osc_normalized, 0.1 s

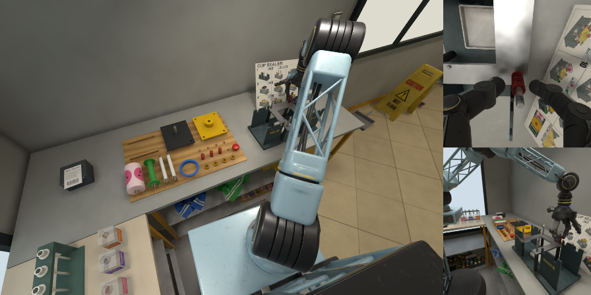R 734 -516 180, 4 -1 -100, 100 8 4, 33, tips 0 -29 176, 30 124 157, 0 27 178, -30 123 158. Base. Head -19 53. Camera 10 179 888, 57 -20 -80, -33 -94 0

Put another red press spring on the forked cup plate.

[0.000, 0.000, 0.000, 0.000, 0.000, 0.000, 0.56, 0.000, 0.000, 0.000, 0.000, 0.000, 0.000, 0.000, 0.000, 0.000, 0.000, 0.000, 0.000, 0.000, 0.000, 0.000, 0.000, 0.000]
